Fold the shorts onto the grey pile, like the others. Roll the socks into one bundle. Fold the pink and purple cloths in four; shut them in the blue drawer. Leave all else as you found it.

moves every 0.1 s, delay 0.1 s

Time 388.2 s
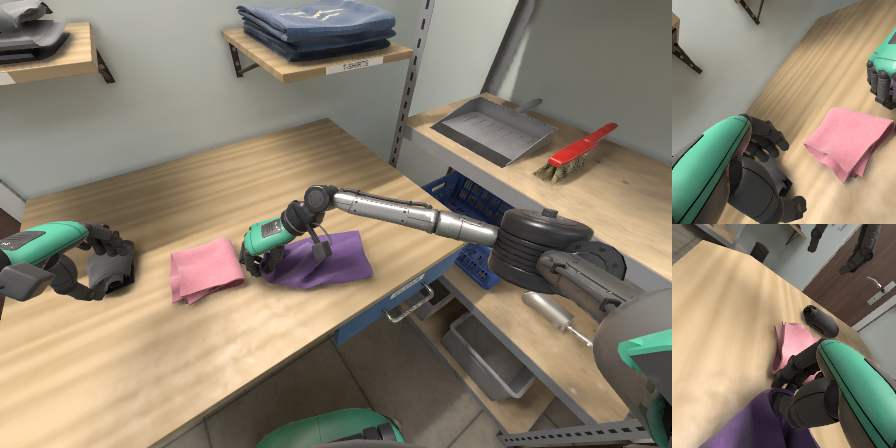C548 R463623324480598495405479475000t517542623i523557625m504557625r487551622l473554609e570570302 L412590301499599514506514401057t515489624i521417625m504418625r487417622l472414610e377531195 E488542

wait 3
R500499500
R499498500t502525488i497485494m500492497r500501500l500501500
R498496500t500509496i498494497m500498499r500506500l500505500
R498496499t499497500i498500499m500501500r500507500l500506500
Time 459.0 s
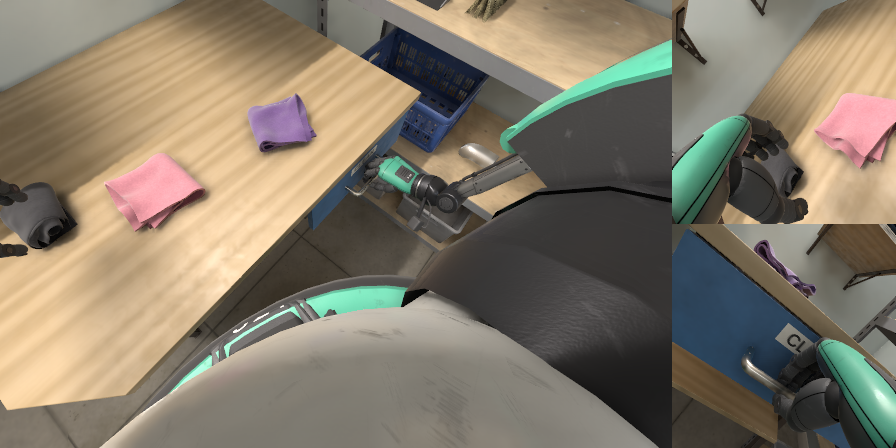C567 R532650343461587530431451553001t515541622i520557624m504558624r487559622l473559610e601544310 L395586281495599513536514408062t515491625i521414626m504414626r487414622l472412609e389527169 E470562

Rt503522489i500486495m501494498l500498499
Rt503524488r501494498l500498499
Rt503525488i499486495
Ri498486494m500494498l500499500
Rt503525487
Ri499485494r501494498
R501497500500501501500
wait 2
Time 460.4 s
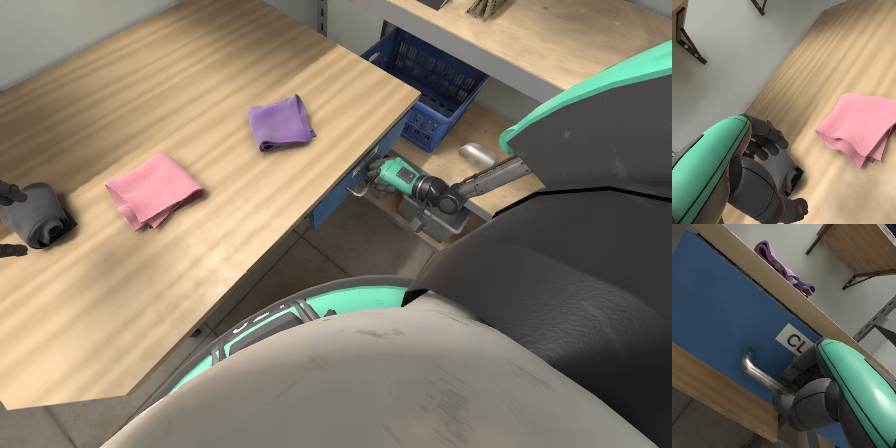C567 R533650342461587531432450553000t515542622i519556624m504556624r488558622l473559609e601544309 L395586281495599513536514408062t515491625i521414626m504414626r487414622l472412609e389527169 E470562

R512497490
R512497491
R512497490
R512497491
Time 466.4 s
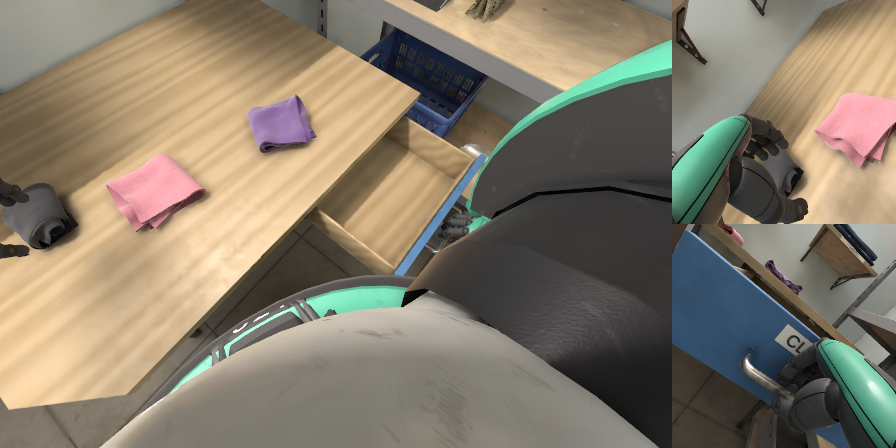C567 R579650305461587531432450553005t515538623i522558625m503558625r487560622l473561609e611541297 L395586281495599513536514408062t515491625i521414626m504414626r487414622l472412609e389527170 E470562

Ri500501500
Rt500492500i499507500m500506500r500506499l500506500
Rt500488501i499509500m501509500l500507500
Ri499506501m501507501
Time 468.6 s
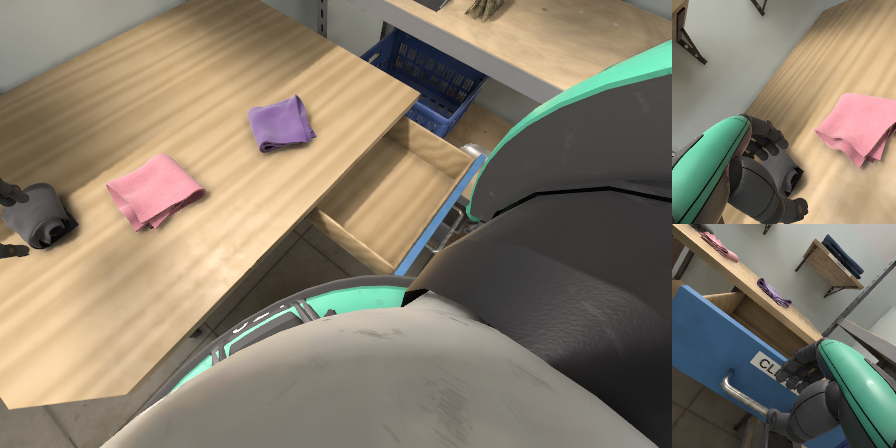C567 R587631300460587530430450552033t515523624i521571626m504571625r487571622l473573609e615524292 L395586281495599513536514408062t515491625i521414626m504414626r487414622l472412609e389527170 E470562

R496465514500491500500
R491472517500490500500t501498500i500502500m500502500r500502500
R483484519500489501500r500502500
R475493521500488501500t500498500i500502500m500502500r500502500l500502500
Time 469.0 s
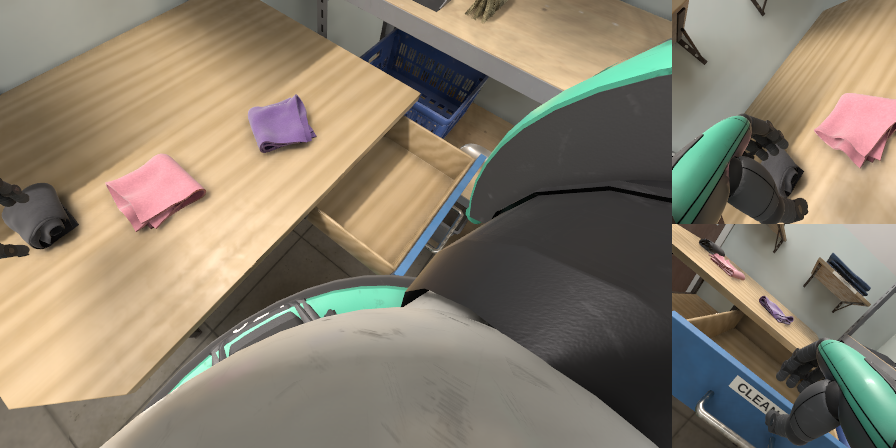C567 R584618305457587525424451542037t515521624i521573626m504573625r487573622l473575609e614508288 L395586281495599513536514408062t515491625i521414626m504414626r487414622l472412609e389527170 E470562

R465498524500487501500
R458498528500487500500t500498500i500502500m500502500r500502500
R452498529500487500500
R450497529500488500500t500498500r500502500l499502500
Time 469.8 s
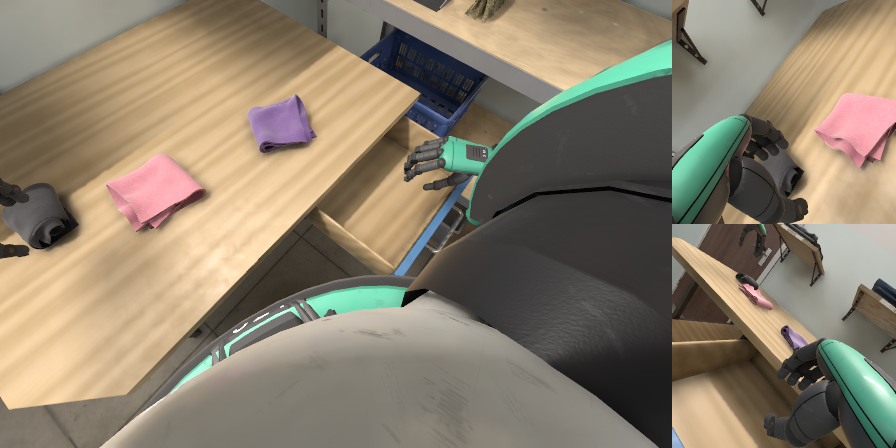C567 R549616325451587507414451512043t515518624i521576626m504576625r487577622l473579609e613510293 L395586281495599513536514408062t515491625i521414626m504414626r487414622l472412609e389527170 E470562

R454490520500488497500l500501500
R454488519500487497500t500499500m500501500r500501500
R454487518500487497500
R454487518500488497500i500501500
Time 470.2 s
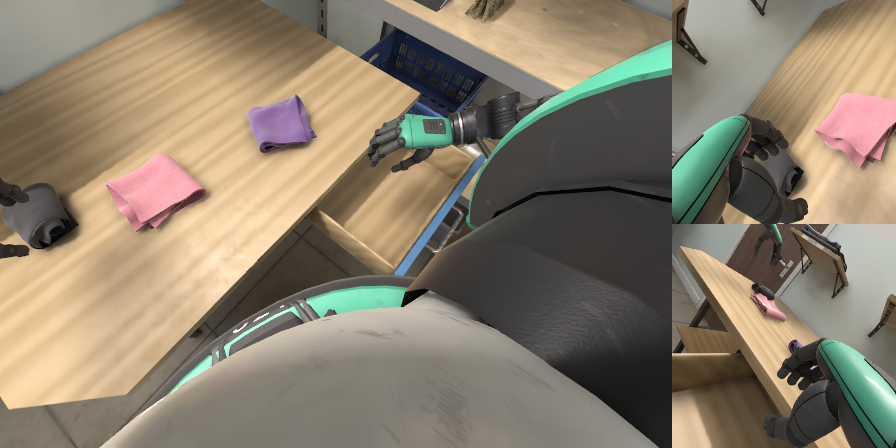C567 R530612333455589498411455496044t515517624i521577626m504577625r487577622l473580609e611517298 L395586281495599513536514408062t515491625i521414626m504414626r487414622l472412609e389527170 E470562

R454488518500488496500
R454489518501489494500t500499500
R453489519502491491500
R452489520503493489500m500501500r500501500l500501500
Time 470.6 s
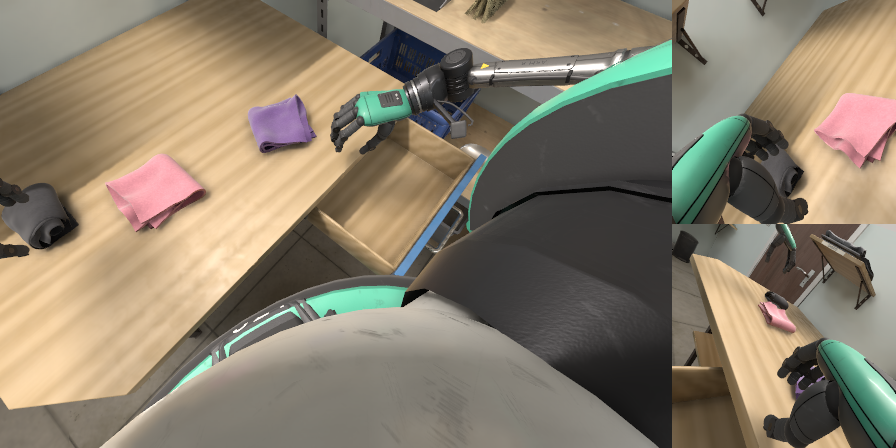C567 R509608340464593492410463480046t515516624i521577626m504577625r487578622l473580609e607539304 L395586281495599513536514408062t515491625i521414626m504414626r487414622l472412609e389527170 E470562

R452489520504493487500e464545526
R452491520504493487500i500501500
R453493519504493487500
R454496517504494487500
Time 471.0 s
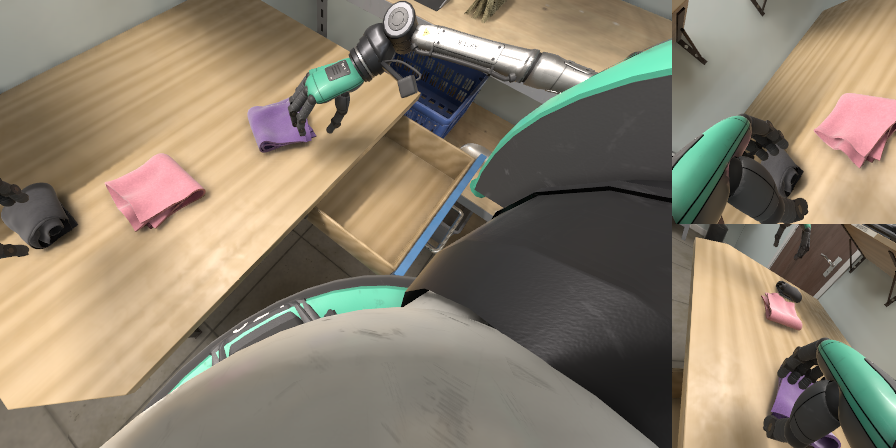C567 R491604348481598493407480469047t515516624i521578626m504578625r487579622l473581609e589555315 L395586281495599513536514408062t515491625i521414626m504414626r487414622l472412609e389527170 E470562

R455499516506495486500
R456502515507496485500
R458505513507497485500
R462507511506498486500
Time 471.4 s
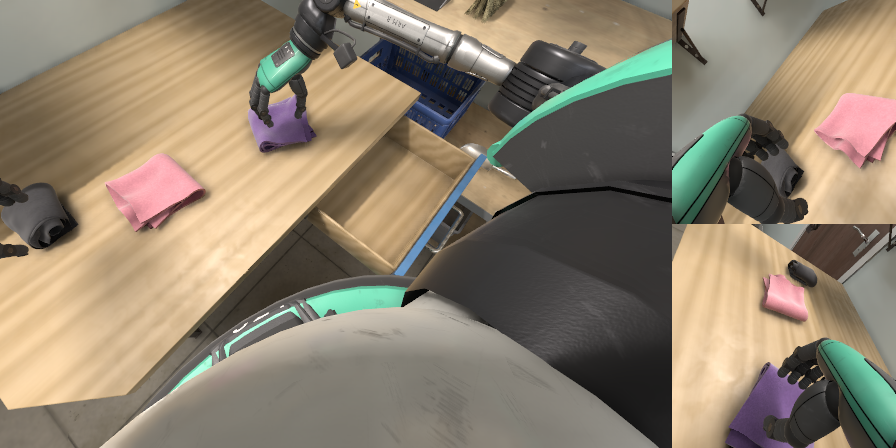C567 R476605354499600499407499463047t515516624i521578626m504578625r487579622l473581609e572558323 L395586281495599513536514408062t515491625i521414626m504414626r487414622l472412609e389527170 E470562

R472507508505498489500
R482506505503498493500
R492503503502499497500
R498501501
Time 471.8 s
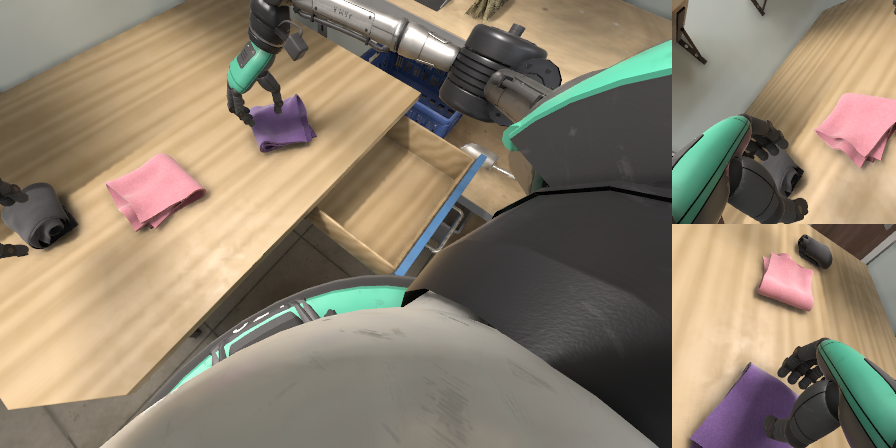C567 R466607357513599505409514460047t515516624i521578626m504578625r487579622l473581609e554557327 L395586281495599513536514408062t515491625i521414626m504414626r487414622l472412609e389527170 E470562

hold
hold
hold
R498502499
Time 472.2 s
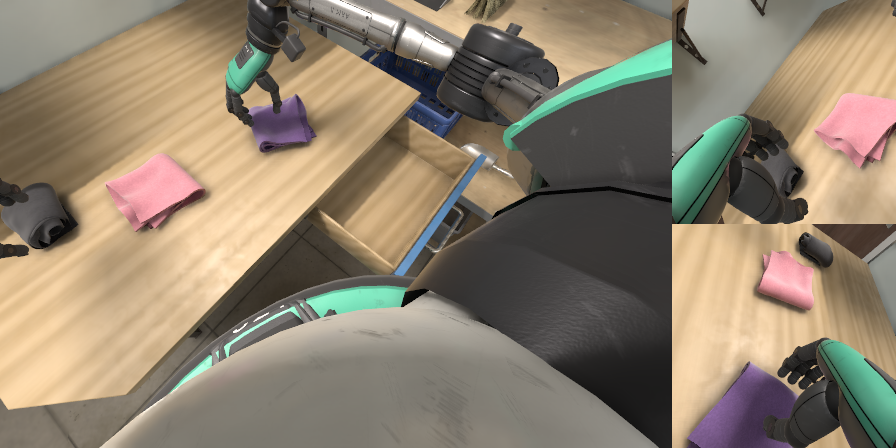C567 R465607357513599506409514460047t515516624i521578626m504578625r487579622l473581609e553557328 L395586281495599513536514408062t515491625i521414626m504414626r487414622l472412609e389527170 E470562

R496505498500500499500i500499500m500499500r500499500l500499500
R494510497501500498500
R492514497501500497500t500501500
R491515496502500497500i500499500m500499500
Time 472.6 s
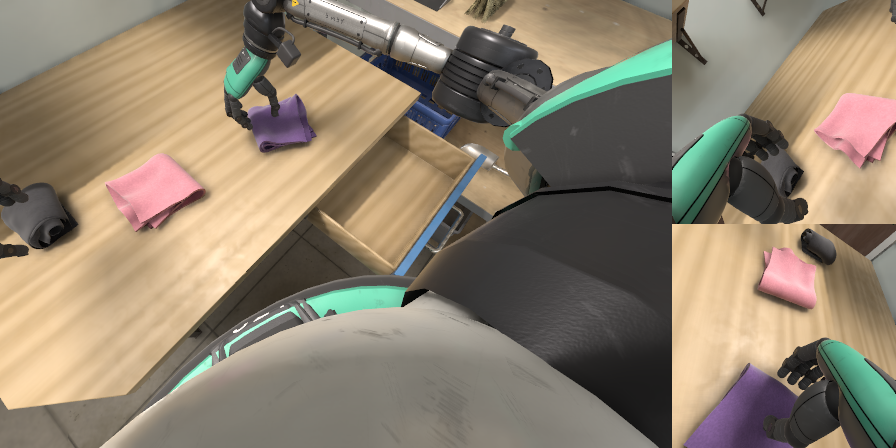C567 R464610357515599506409516461046t515516624i521578626m504577625r487578622l473580609e551557327 L395586281495599513536514408062t515491625i521414626m504414626r487414622l472412609e389527170 E470562

R492514497502500497500r500499500l500499500
R495512498t500501500
R497511499501500498500
R499510499
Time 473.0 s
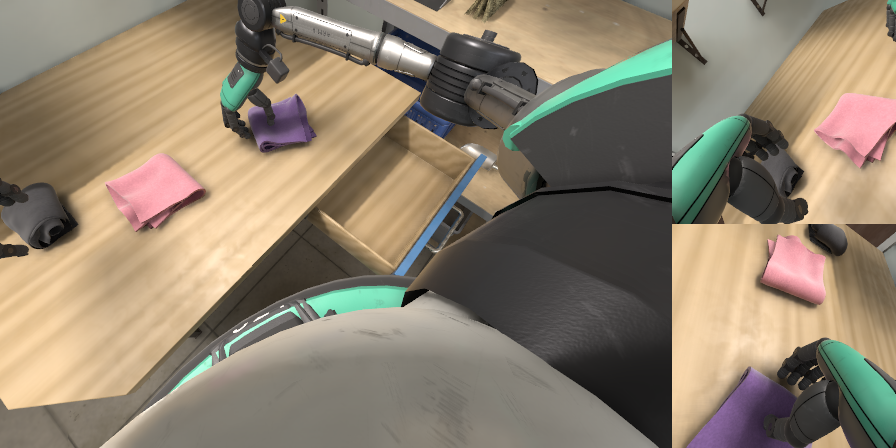C567 R461616356518598508410520461045t515517624i521577626m504577625r487577622l473579609e547559327 L395586281495599513536514408062t515491625i521414626m504414626r487414622l472412609e389527170 E470562

R500508499
R501507500
R501505500
R500504500
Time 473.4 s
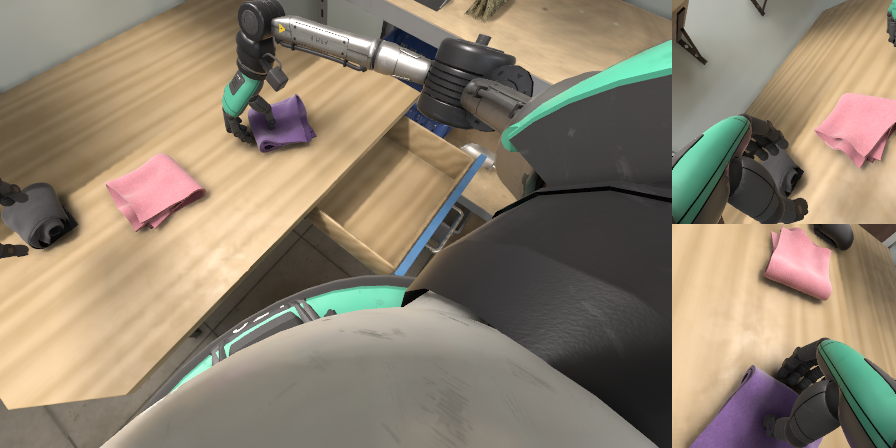C567 R461619356519598509410521461044t515517624i521577626m504577625r487577622l473579609e546560326 L395586281495599513536514408062t515491625i521414626m504414626r487414622l472412609e389527170 E470562

Ri500499500
hold
Ri499500500
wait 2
Rt501501500i500499500m500499500r500496500l500496500
Rt501506499i500496499m500498499r500493500l500493500
Rt501513498i500493499m500496499
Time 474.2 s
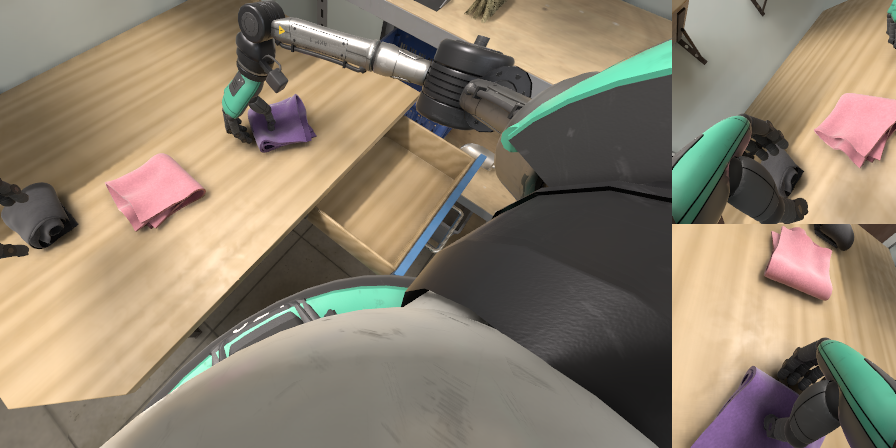C567 R461619355519598509410521461044t515517624i521576626m504576625r487576622l473578609e546560326 L395586281495599513536514408062t515491625i521414626m504414626r487414622l472412609e389527170 E470562

Rt502519497i500490499m500495499
Rt501515497i500493499r500498500l500498500
Rt500494502i500505501m500501501r500504500l500504500
Rt499494502i500502501m500501501r501500500l499500500
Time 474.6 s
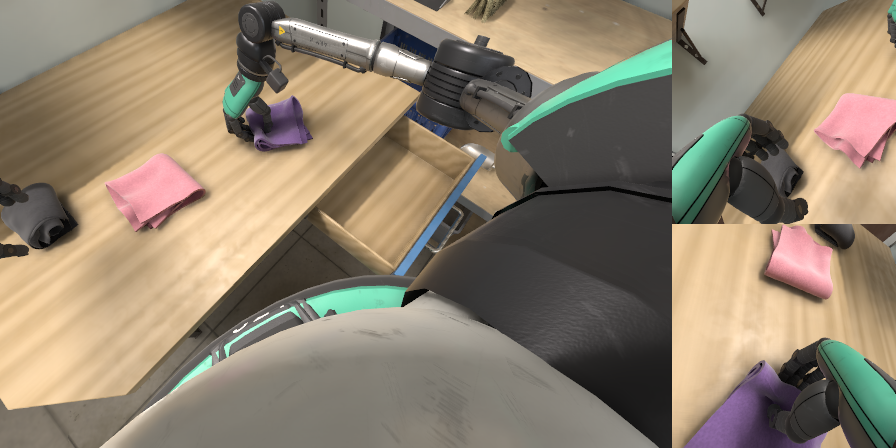C567 R461619356519598509410521461024t516530622i521566624m504572624r487570622l473572609e546560326 L395586281495599513536514408062t515491625i521414626m504414626r487414622l472412609e389527170 E470562

Rt500499501i500499500m500499500r500495500l500495500
R501500500t500507499i500494499
Rt501512497i500492498m500496499r500495500l500495500
Rt501518495i500490498m500495499
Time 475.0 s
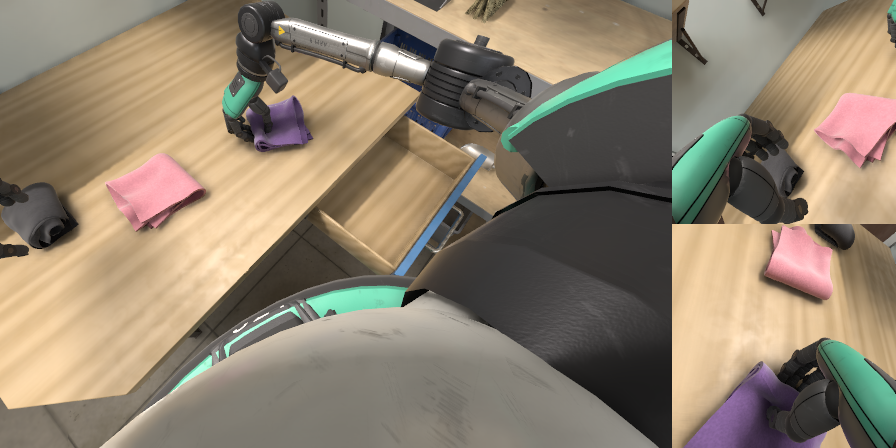C567 R461619356519598509410521461027t515527624i521567625m504571625r487567622l473569609e546560326 L395586281495599513536514408062t515491625i521414626m504414626r487414622l472412609e389527170 E470562

R500500500t502519494i500490498m500494499r500498500l500498500
Rt502523491i499488496m500493498r500498500l500498500
Ri499488496m500494498r500497500l500497500
R500500500t502521491i499486495m501494498r500497500l500497500
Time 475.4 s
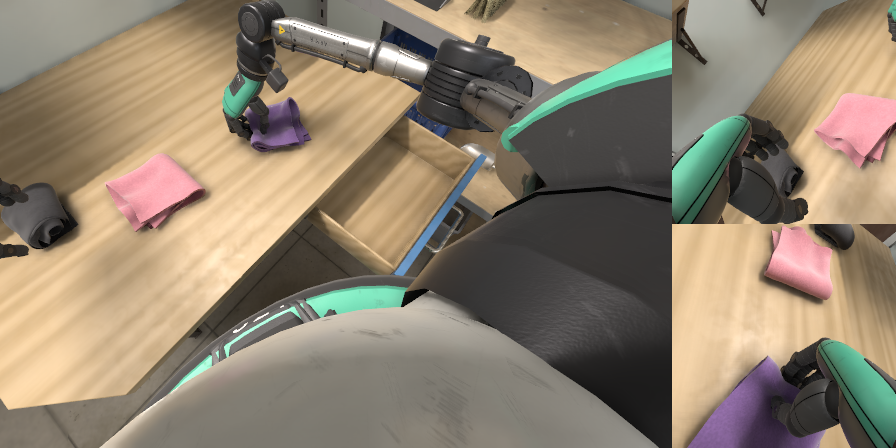C567 R461619356519598509410521461009t516539621i521562624m504565624r487564622l473566609e546560326 L395586281495599513536514408062t515491625i521414626m504414626r487414622l472412609e389527170 E470562

Rm501495499r500497500l500497500
Rt502521490i500484495m500495499r500497500
R500500500t502522490m500494499r500497500l500498500
Ri500483494l500498500
Rt502523489i499482494m500494498r500497500l500498500
R500500500t502524489m500493498l500498500
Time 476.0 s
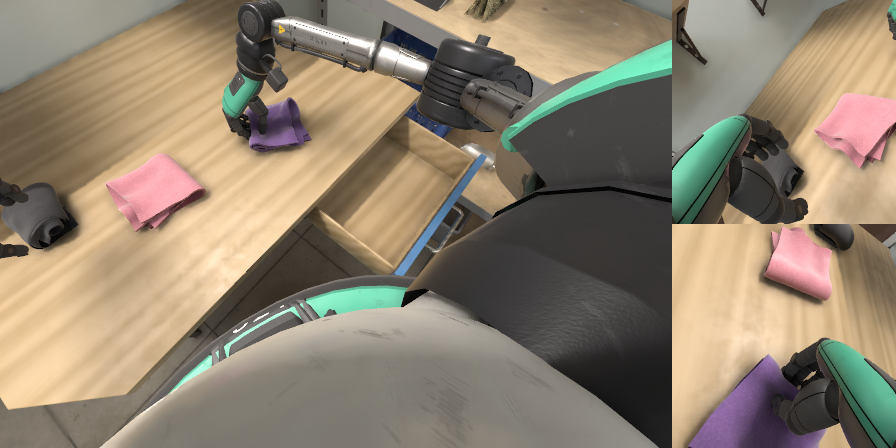C567 R461619355519598509410521461006t516540621i521561625m504562624r487559622l473561609e546560326 L395586281495599513536514408062t515491625i521414626m504414626r487414622l472412609e389527170 E470562

Rl500498500
Ri500481493r500498500
R501500500t503525488i500480493m501492497r500497500l500498500
hold
Rt503526487
Ri500480492m500492497l500499500
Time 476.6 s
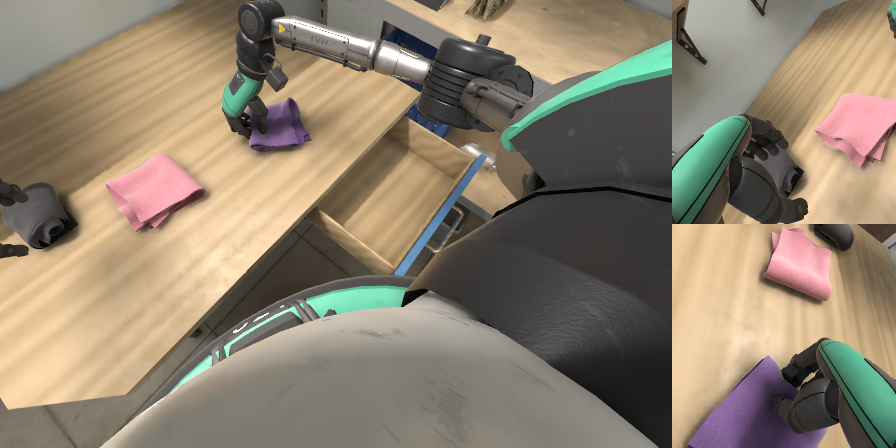C567 R461619355519598509410521461005t517540622i521560626m504560625r487556622l473557609e546560326 L395586281495599513536514408062t515491625i521414626m504414626r487414622l472412609e389527170 E470562

Rr500498499
hold
Rt502527487l500499500
Ri498480492
R500500500
R501498501m501492497
R503496501499500501500
R505492502499501503500i500479492
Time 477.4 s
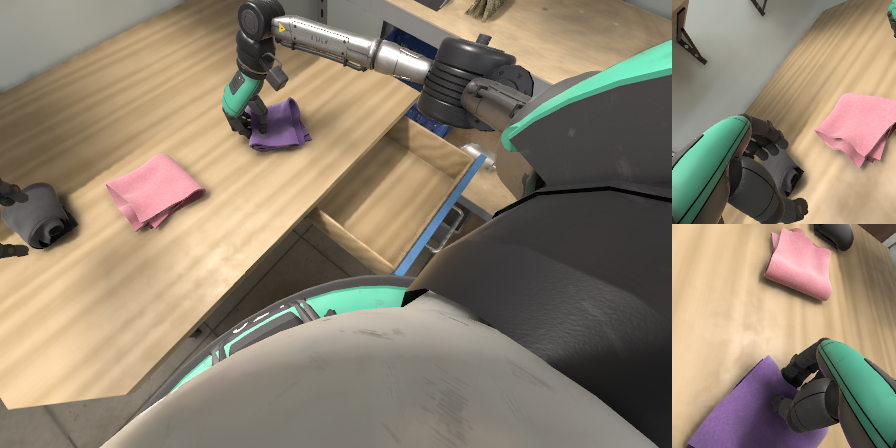C567 R461618356519598509410521461005t517540622i520561626m504560625r487555622l473556609e546560326 L395586281495599513536514408062t515491625i521414626m504414626r487414622l472412609e389527170 E470562

R507488502498501504500t503527487
R508485503498501504500m500491496r500498500
R509484503498501504500t501528486l500499500
R509484503499501504500
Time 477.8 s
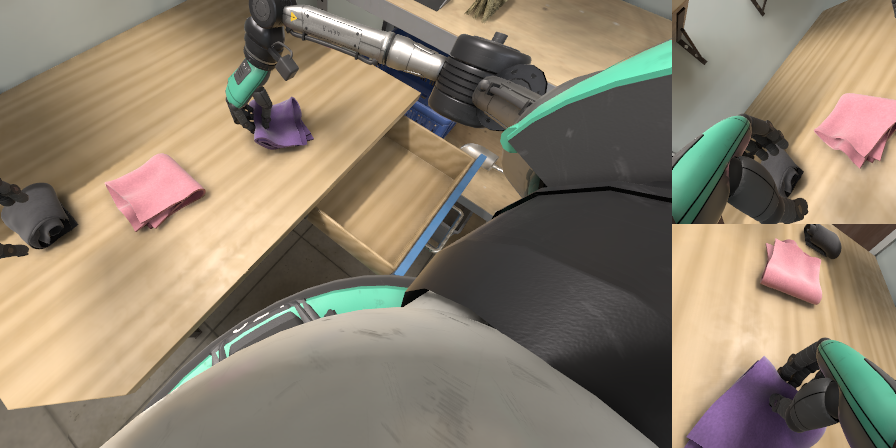C567 R464613356514599506409515462005t518540623i524560626m504560625r487555622l473556609e550559327 L395586281495599513536514408062t515491625i521414626m504414626r487414622l472412609e389527170 E470562

R509484502499501504500
R509485502498501504500
R508486502498501504500i496479492
R506489502
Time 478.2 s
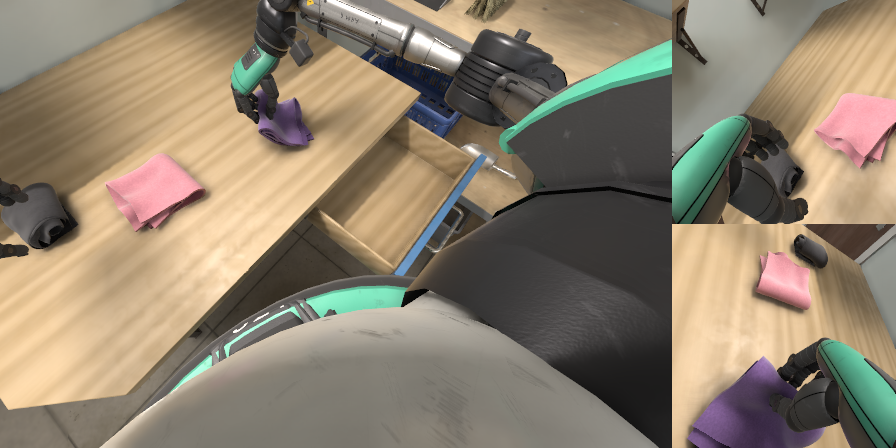C567 R468607357508600504408509463005t518540623i524560626m504560625r487554622l473555609e557558327 L395586281495599513536514408062t515491625i521414626m504414626r487414622l472412609e389527170 E470562

R504493501499501501500
R501496501i496479491m500491496r500498500l499499500
Rt501529485
R500499500t502529486
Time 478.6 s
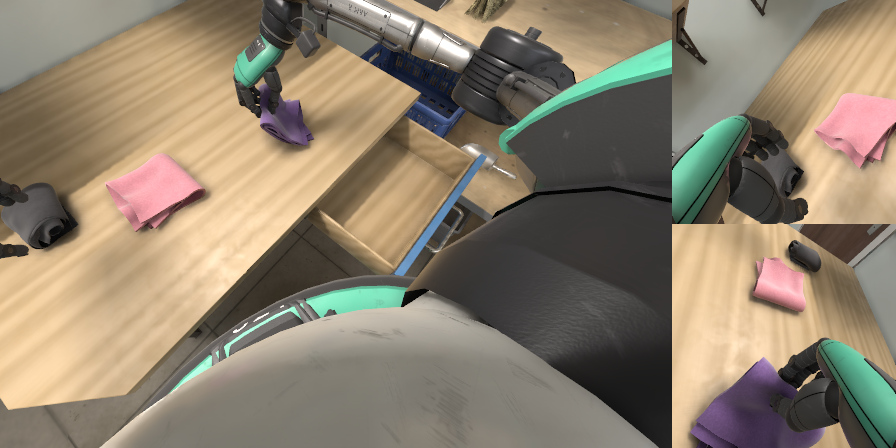C567 R468605358507600503407507464004t517540623i520560626m503559625r487553622l472554609e558557327 L395586281495599513536514408062t515491625i521414626m504414626r487414622l472412609e389527170 E470562

hold
Ri500478491
R500500500m501491496
R501497500500501501500
R504493500500502501500m501490496
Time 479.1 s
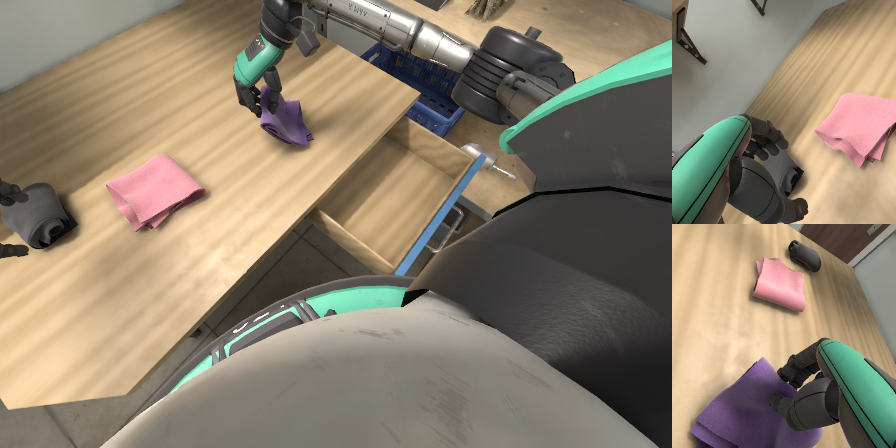C567 R468605358507600503407508464004t518540623i524559626m503559625r487553622l472554609e558557327 L395586281495599513536514408062t515491625i521414626m504414626r487414622l472412609e389527170 E470562

R510485499499504502500
R517475499499507503500t501530485
R522471499499510503500l500499500
R526473499499511504500
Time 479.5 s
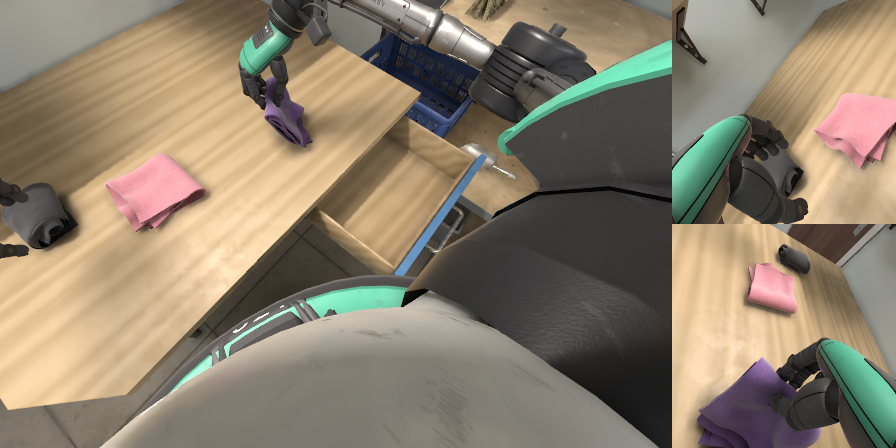C567 R474596358503600502404504473004t518540623i525559626m503559625r487553622l472554609e567554326 L395586281495599513536514408062t515491625i521414626m504414626r487414622l472412609e389527170 E470562

R529481499499511503500
R532490499499512503500
R535497499499513502500
R539500499499514502500
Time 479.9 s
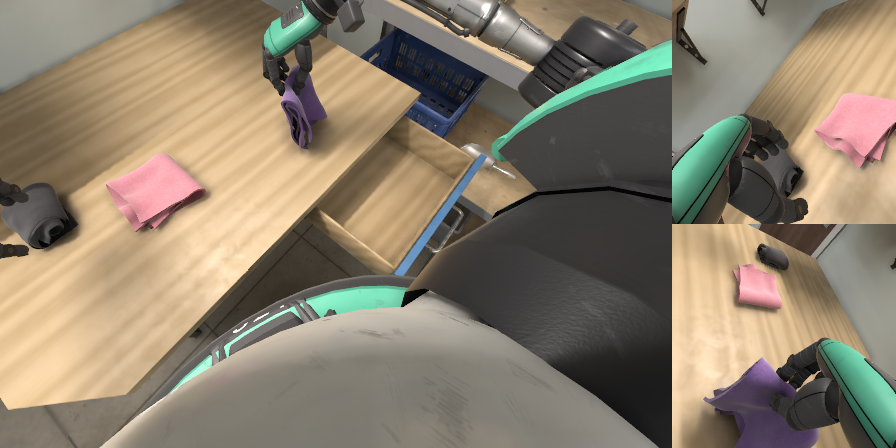C567 R485591357500600501401500487004t518540623i525559626m503559625r487553622l472553609e578552323 L395586281495599513536514408062t515491625i521414626m504414626r487414622l472412609e389527170 E470562

R542500500500514502500
R545501500500514502500
R547501500500513501500
R548501499500514502500
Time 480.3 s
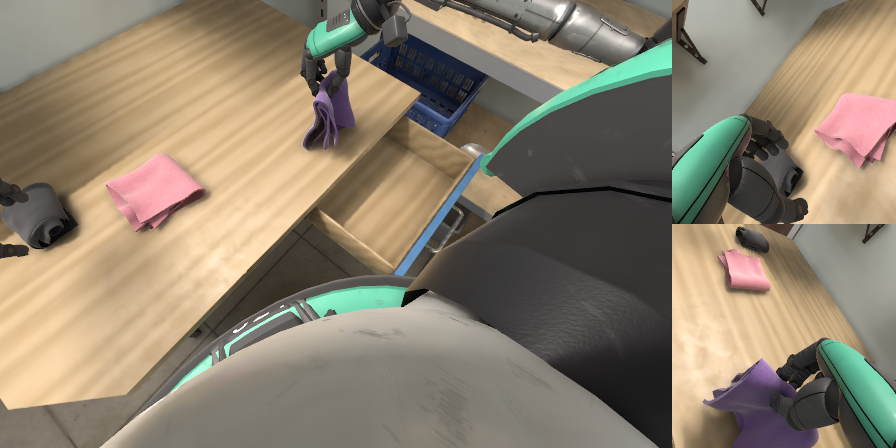C567 R504591357497600501400497509004t517540623i525559626m503560625r487553622l472553609e600541312 L395586281495599513536514408062t515491625i521414626m504414626r487414622l472412609e389527170 E470562

R548501499500514502500
R548501498500514502500
R546501497500514501500
R544501496500514501500
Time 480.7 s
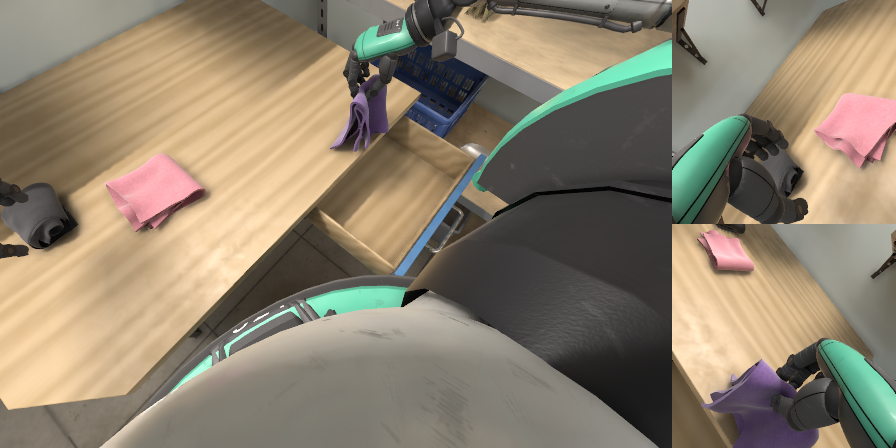C567 R523592357495600502404494528004t516540623i525559626m503560626r487553622l472553609e611522299 L395586281495599513536514408062t515491625i521414626m504414626r487414622l472412609e389527170 E470562

R541502495500513501500
R540504494500511501500e508474473
R540506492499509500500
R541508491499508500500
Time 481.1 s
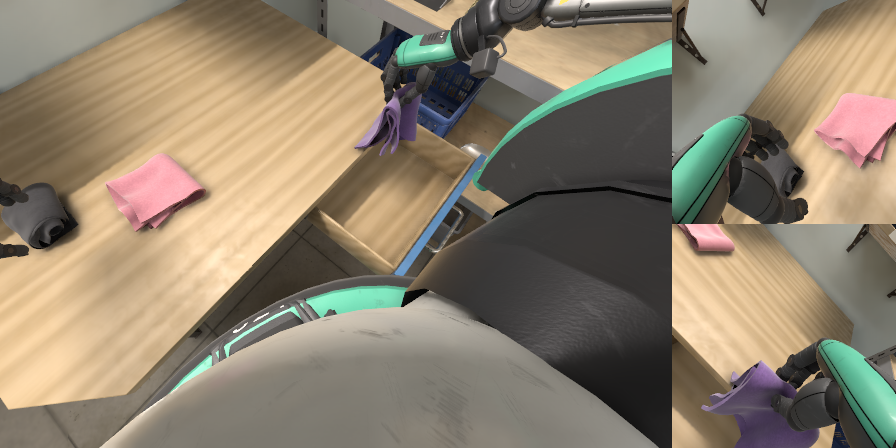C567 R538593355494600504409493542004t516540623i525559626m503560626r487553622l472553609e614512291 L395586281495599513536514408062t515491625i521414626m504414626r487414622l472412609e389527170 E470562

R541511490500508500500
R540513490500508500500
R537515490500508500500
R534517491500508500500
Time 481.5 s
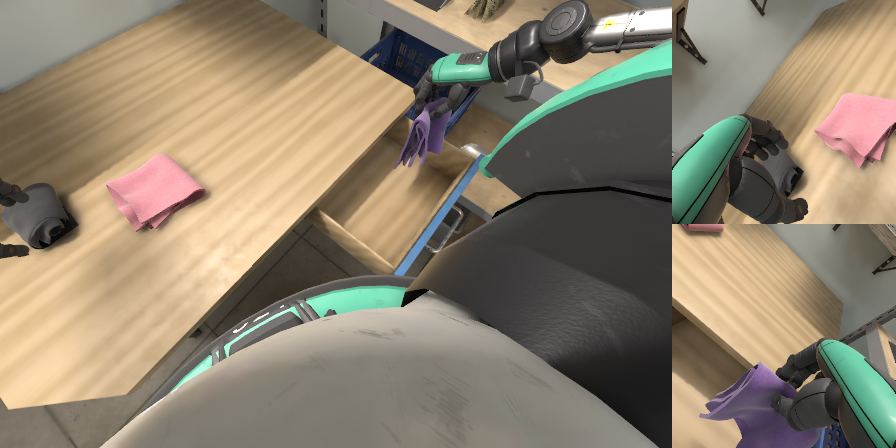C567 R554598351494600504415493552004t515540623i525559626m503560626r487553622l472553609e617507280 L395586281495599513536514408062t515491625i521414626m504414626r487414622l472412609e389527170 E470562

R528519491500508499500
R522519491499508499500r501498499
R517520491499506499500
R512522493499503499500
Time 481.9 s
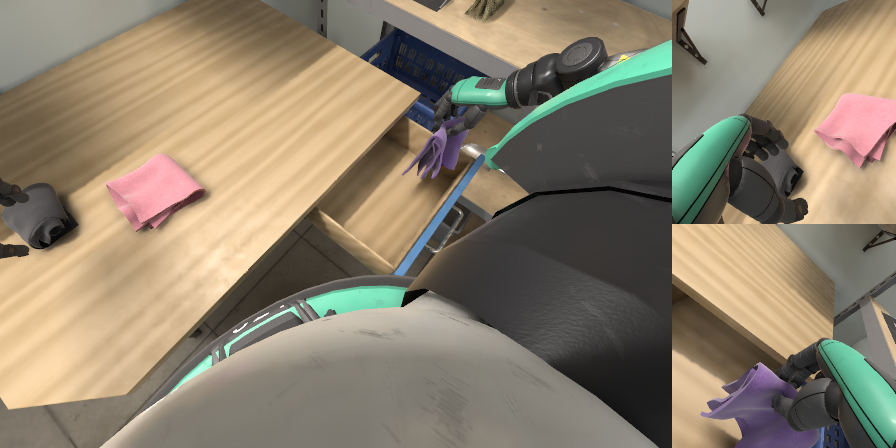C567 R565605348495600504421493561004t515540623i525559626m503560626r487553622l472553609e618507275 L395586281495599513536514408062t515491625i521414626m504414626r487414622l472412609e389527170 E470562

R509525493
R507527494499500499500
R506529495499500498500
R504531496
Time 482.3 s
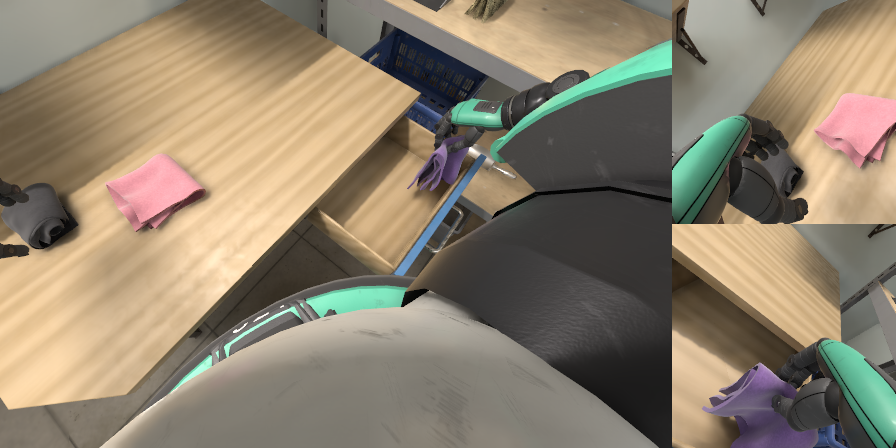C567 R568615345496600503422495562004t515540623i525559626m503560626r487553622l472553609e619512275 L395586281495599513536514408062t515491625i521414626m504414626r487414622l472412609e389527170 E470562

R503527498
R501519499500500499500e501515505
R500511500e500508504
hold
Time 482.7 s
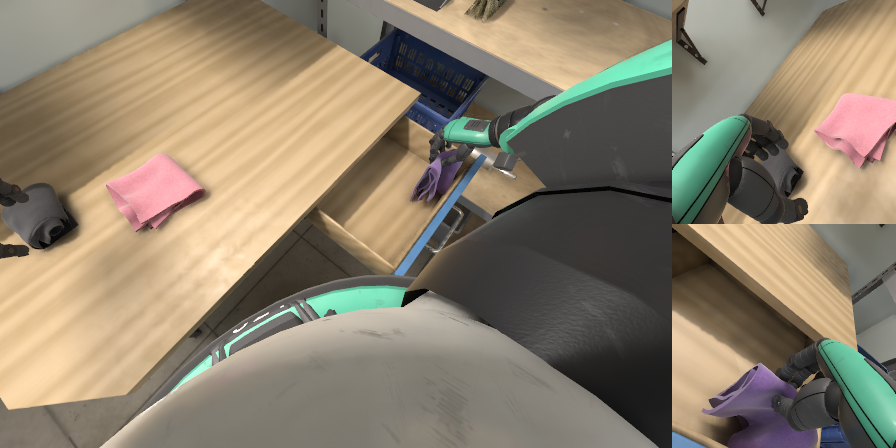C567 R569626345497600502422496562004t515540623i525558626m503560626r487553622l472553609e619519279 L395586281495599513536514408062t515491625i521414626m504414626r487414622l472412609e389527170 E470562

hold
hold
hold
hold
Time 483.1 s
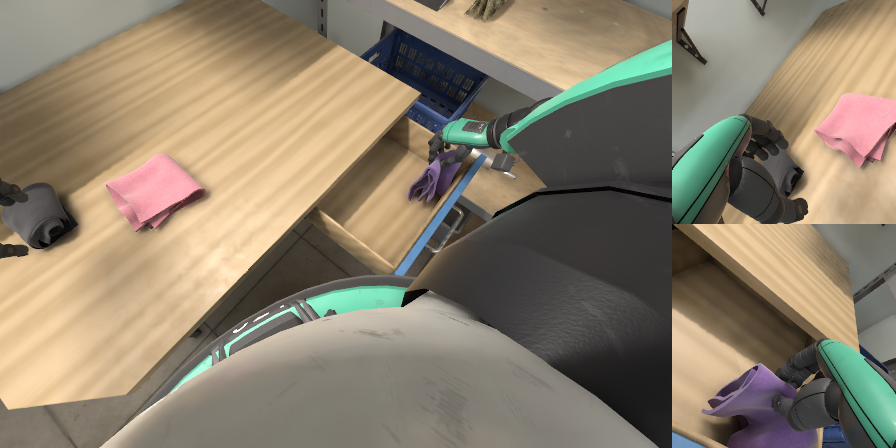C567 R569626345498600503422497562004t515540623i525558626m503560626r487553622l472553609e619518280 L395586281495599513536514408062t515491625i521414626m504414626r487414622l472412609e389527170 E470562

hold
hold
hold
hold
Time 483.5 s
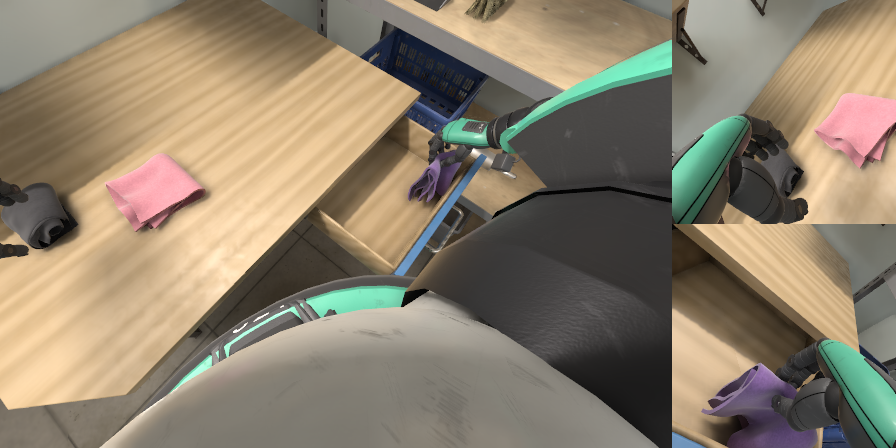C567 R569626345498600503422497562004t515540623i525558626m503560626r487553622l472553609e619518280 L395586281495599513536514408062t515491625i521414626m504414626r487414622l472412609e389527170 E470562

R499501501
R497502502500500501500
R494505504
R492507507501500501500
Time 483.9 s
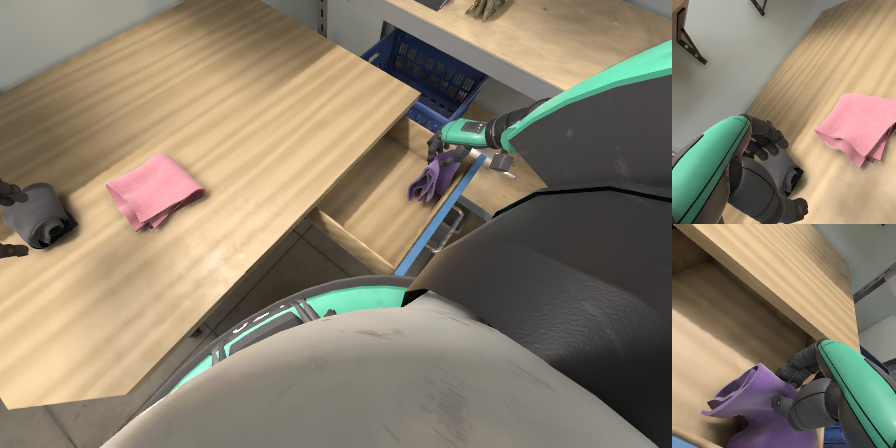C567 R569626345497600502422496562004t515540623i525558626m503560626r487553622l472553609e619519280 L395586281495599513536514408062t515491625i521414626m504414626r487414622l472412609e389527170 E470562

R490509508501500501500
R490509508502500502500
R490509508
R491510508502500502500
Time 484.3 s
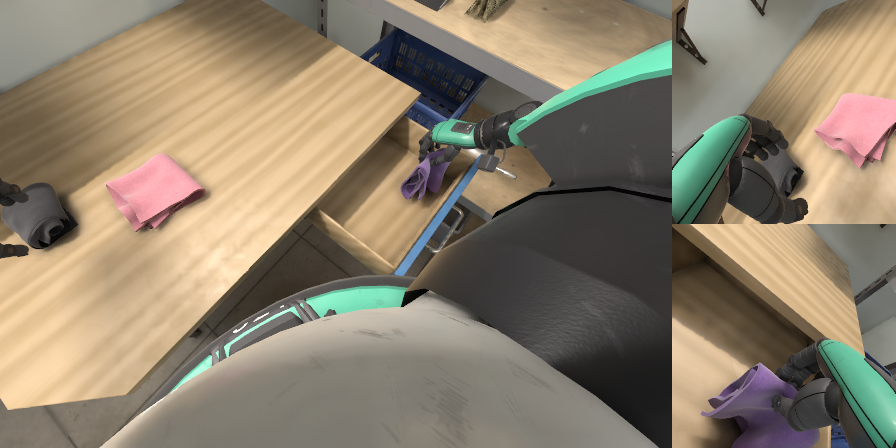C567 R565630348495600504422493562004t515540623i525558626m503560626r487553622l472553609e618523284 L395586281495599513536514408062t515491625i521414626m504414626r487414622l472412609e389527170 E470562

R491511508
R490511508502501502500
R491511507502501502500
R491510507502500502500
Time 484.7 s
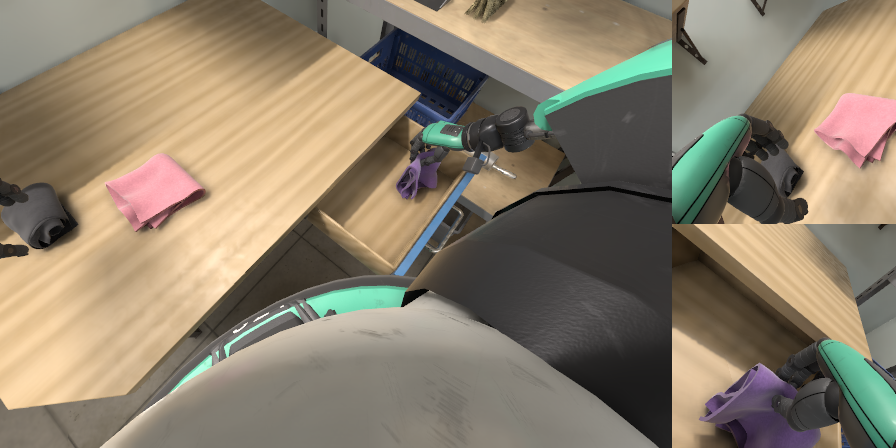C567 R560635352492599507422490562004t515540623i525559626m503560626r487553622l472553609e617530288 L395586281495599513536514408062t515491625i521414626m504414626r487414622l472412609e389527170 E470562

R491510507502500502500
R491510507
R492509506501500502500
R493507505
